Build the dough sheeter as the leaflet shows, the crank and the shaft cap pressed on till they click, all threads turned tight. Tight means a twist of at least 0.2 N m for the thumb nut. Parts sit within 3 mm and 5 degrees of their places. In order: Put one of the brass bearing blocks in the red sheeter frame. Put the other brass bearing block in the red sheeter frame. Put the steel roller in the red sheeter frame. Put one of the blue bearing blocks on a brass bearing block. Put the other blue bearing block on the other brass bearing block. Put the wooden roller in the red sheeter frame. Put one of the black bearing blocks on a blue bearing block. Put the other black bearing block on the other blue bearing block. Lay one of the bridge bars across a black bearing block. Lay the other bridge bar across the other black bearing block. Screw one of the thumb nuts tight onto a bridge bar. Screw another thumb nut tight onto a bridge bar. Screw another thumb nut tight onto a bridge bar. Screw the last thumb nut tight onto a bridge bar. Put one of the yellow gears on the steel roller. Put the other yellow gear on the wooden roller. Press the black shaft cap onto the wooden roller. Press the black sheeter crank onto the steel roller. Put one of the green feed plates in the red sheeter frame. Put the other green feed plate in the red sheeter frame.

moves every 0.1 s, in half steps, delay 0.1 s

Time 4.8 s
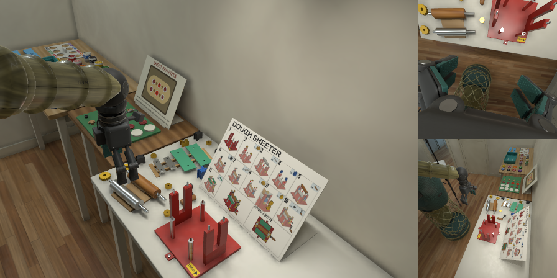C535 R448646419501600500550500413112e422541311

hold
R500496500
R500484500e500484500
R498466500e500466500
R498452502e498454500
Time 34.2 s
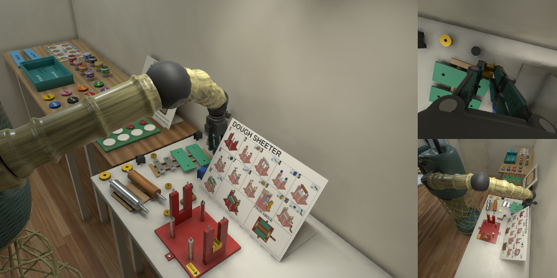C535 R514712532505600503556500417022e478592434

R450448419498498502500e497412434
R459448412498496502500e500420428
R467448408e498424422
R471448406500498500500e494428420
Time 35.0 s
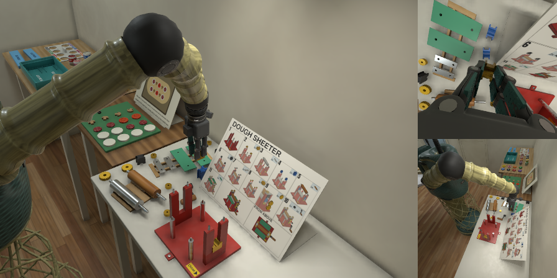C535 R497691496505600503559500419022e475557403

R475450405498498500500
R477450405500496500500
R477452405
R475454405498498502500e473462400
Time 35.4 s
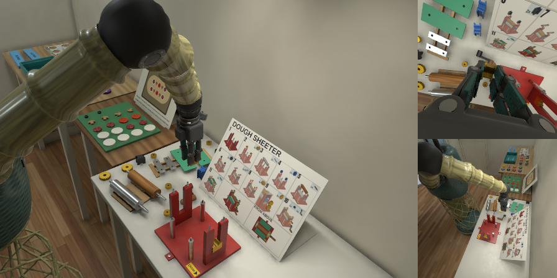C535 R492681476505600503560500420022e471546384

R475458403498498502500e473470400
R475470403e473474404
R475484407e474480415
R480510429e487494445
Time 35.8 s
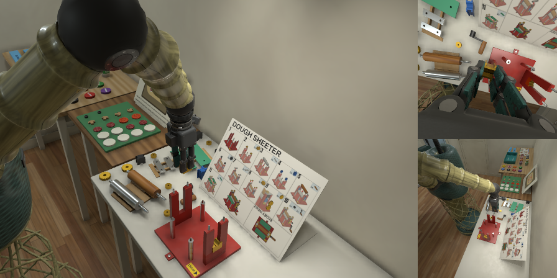C535 R486672455504600504561500421022e465538363

R488532453e499504478
R497536476e508508500
R498528492e508508508
R498514498e506504508
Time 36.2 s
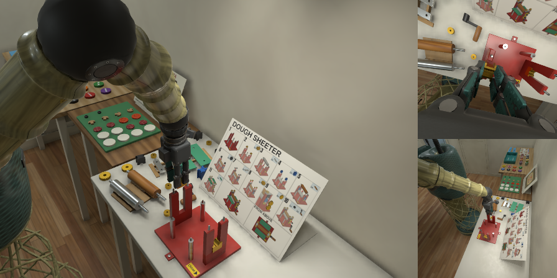C535 R483677444504600503561500421022e464538355

R498504498
hold
R500500502
hold
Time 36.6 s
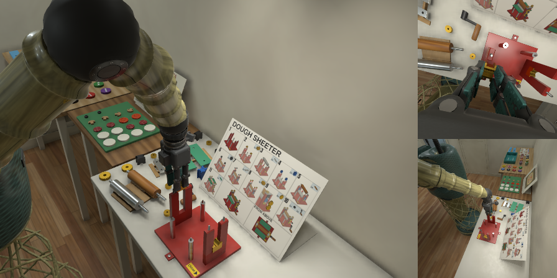C535 R483679443504600503561500421022e465539356

hold
hold
hold
hold
R498498502
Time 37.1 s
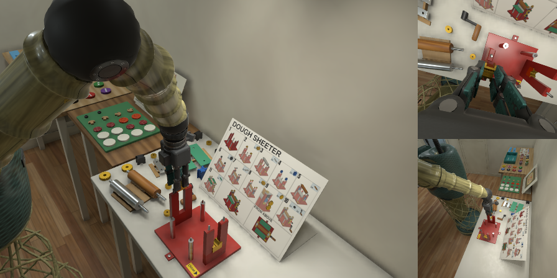C535 R483679443504600503561500421022e465539356

hold
hold
hold
R502508502
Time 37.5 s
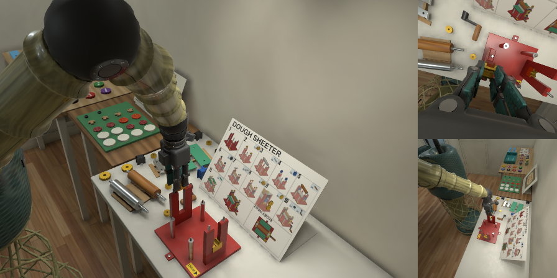C535 R483679444504600503561500421022e465538357

R502514504500498498500
R502516504
R500514502
hold
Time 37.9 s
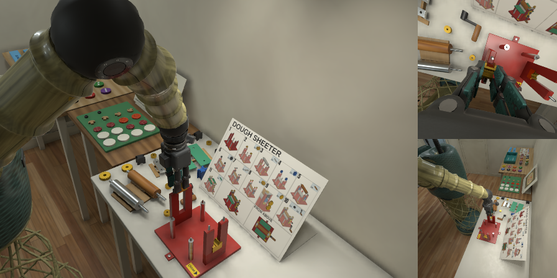C535 R484682444505600503562499422022e465539359

hold
hold
R498514500
R498530500e513514517
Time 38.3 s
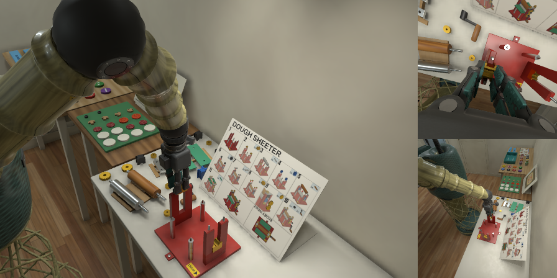C535 R484683444505600503562499422022e466539360

R498550500e521524527
R498564500e526530537
R498570500e528530546
R498566500e526530545
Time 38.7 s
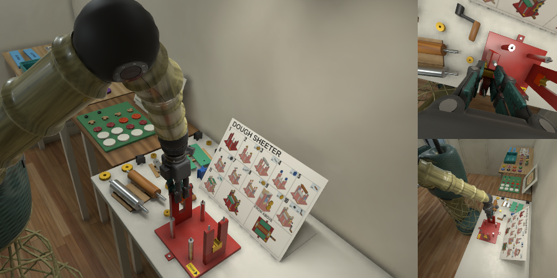C535 R484695444505600503562499421022e469543366

R498554500
R498540500
R498526498
R498516498
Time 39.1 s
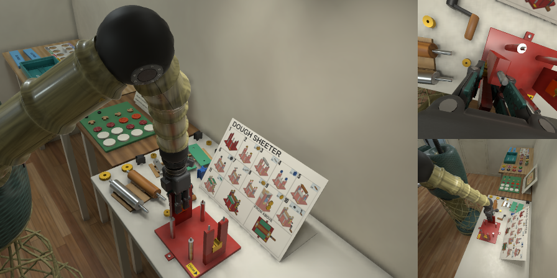C535 R484706444505600503562499422022e474548374

R498508500
hold
hold
R498504498498500502510
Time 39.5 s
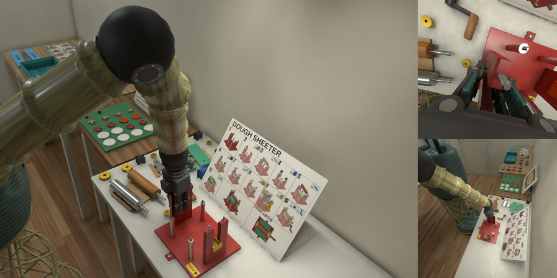C535 R484706444505600503562499422022e474549376

R500502500500500500509
R500500500500500500500
R500496500
R498484500
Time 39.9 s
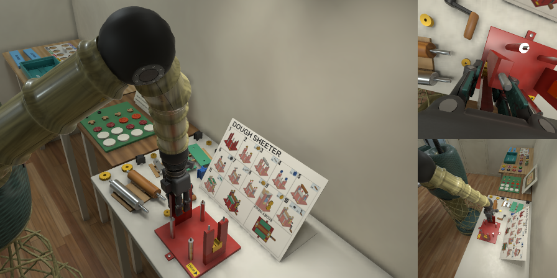C535 R484706444505600503562499422031e474549376

R498466500e489484473
R496434498e479472451
R496406498e467460434
R492390498e458454430
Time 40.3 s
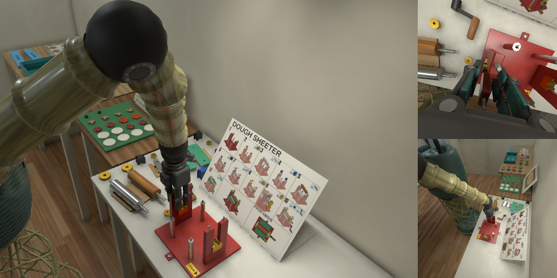C535 R483696444505600503562499421032e472546370

R490388499e456458432
R482394505e455460444
R469406512498498500503e460464460
R453438522498490500500
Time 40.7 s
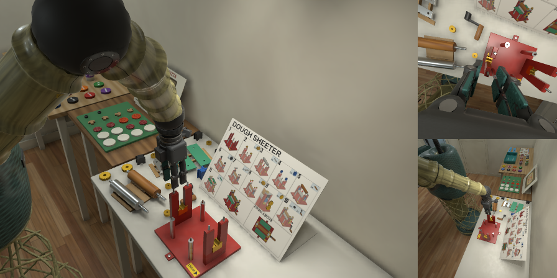C535 R480673444505600503562500421032e462536356

R438472531498474502509
R436508535496450502500
R438534533496428502508e532528534
R442550531496416502500e546542538
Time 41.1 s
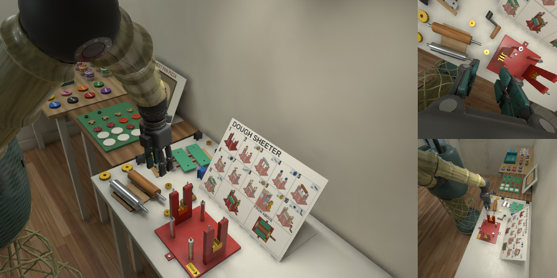C535 R468669450504600502581498441046e459533357

R444556531498412502509e548548545
R444558531498412502500e545548550
R444558531498412502508e543550554
R446560531498412502500e541552558
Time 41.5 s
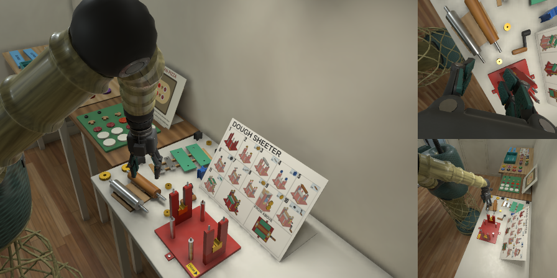C535 R455681457502600501600498502064e468542367

R448562529498414502508e539554562
R450566527500416502500e535554566
R453568526500424502500e530554568
R459574522500450502500
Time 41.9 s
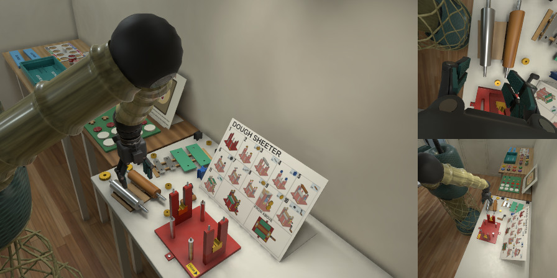C535 R445695463501600500579500561077e477553381

R467576518500478502500
R481558509
R494536504502500500500e509524522
R500516498e506514504
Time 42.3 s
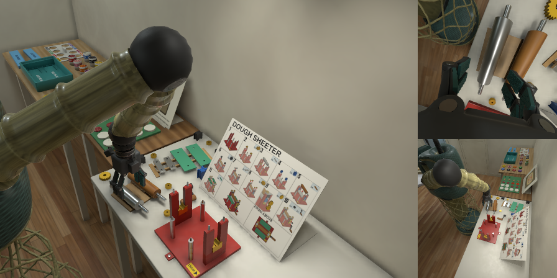C535 R439709466500600499568501574077e480562396

R500506498e504506500
Re500502498
hold
hold
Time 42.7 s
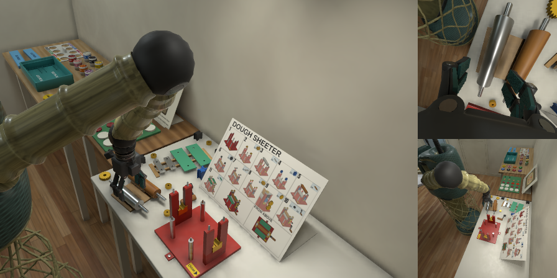C535 R439711466500600500568500573077e481564397

hold
R496508506500500500479
R491520514500502500500
R487528519
